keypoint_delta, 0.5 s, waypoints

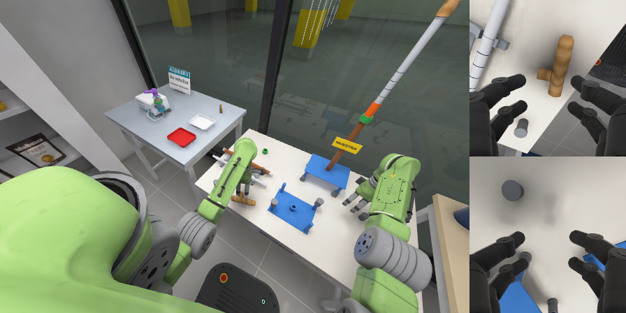R 524 653 304, -1 100 -1, -83 -1 -55, 52, tips 19 -34 147, 18 34 147, -18 34 147, -18 -34 147. L 38 651 383, 1 100 -1, -10 -1 -99, 52, tips 19 34 146, 18 -34 146, -18 -34 147, -18 34 147. Base. Camera 1464, 0 75 66, 100 0 0

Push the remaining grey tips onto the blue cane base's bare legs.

R568536482494500518514501483t500500500i500500500m500500500r500500500 L386528550521501498473501504t500500500i500500500m500500500r500500500 B500500500
